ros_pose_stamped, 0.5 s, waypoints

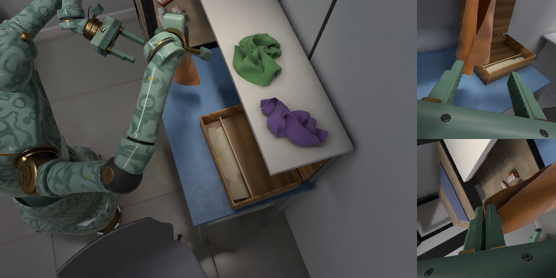R 651 -99 424, 47 70 -53, -30 -44 -85, 2. L 530 -6 282, 65 -71 -26, -74 -68 0, 60. Base. Camera 434 -704 1144, 18 35 -92, 90 -44 0
right_pose: {position: {x: 0.6513, y: -0.0995, z: 0.4236}, orientation: {x: -0.836, y: 0.258, z: -0.139, w: 0.464}}
right_gripper: {position: 0.0019}
left_pose: {position: {x: 0.5296, y: -0.0058, z: 0.2825}, orientation: {x: 0.728, y: -0.318, z: 0.555, w: 0.245}}
left_gripper: {position: 0.0595}
base: {forward: 0.0000, left: 0.0000, turn_left: 0.000}

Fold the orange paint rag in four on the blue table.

right_pose: {position: {x: 0.6513, y: -0.0995, z: 0.4234}, orientation: {x: -0.836, y: 0.258, z: -0.138, w: 0.464}}
right_gripper: {position: 0.0014}
base: {forward: 0.0000, left: 0.0001, turn_left: 0.000}
